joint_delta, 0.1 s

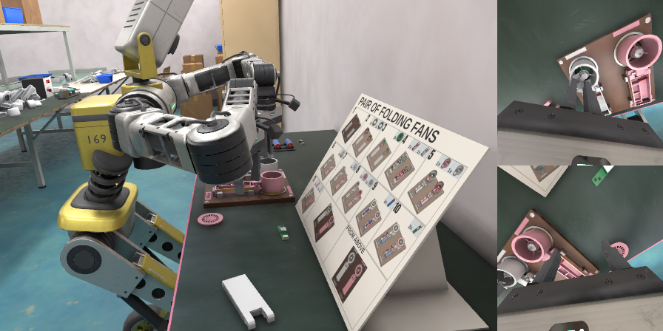R joints 91 58 -78 139 -80 97 -66, 283 -185 822, 0 0 -100, -53 -85 -1, 76. L joints 102 17 -90 107 102 -90 50, 354 4 837, 0 1 -100, -64 -77 -1, 13. Torso joints 228. Base. Camera 221 -1014 1155, 8 94 -33, 99 -10 -5

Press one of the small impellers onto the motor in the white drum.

R500498500499500501501500 L494487499489493507498495 B500500500
